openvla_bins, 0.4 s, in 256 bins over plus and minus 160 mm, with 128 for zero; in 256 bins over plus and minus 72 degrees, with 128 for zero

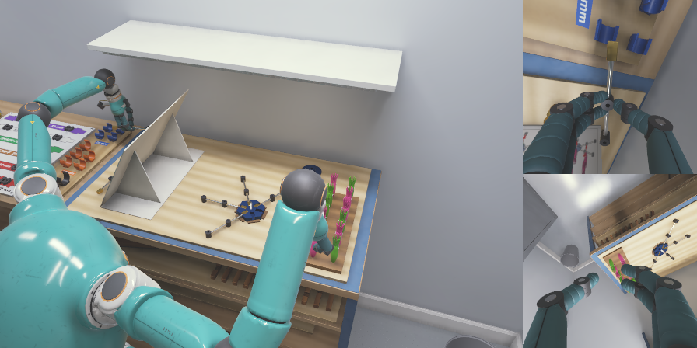R 97 135 887, 13 46 88, -72 -56 40, 31, tips 0 -24 146, 12 24 147, -12 23 147. L -529 -195 1725, 16 64 75, 11 -77 63, 6, tips 0 12 144, 12 -11 146, -12 -10 146. Base. Camera 975, 0 -80 -60

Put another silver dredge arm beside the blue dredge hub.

128 128 128 128 128 128 62 128 128 128 128 128 128 128 128 128 128 128 128 128 128 128 0 128 128 128 128 128 128 128 128 128 147 77 146
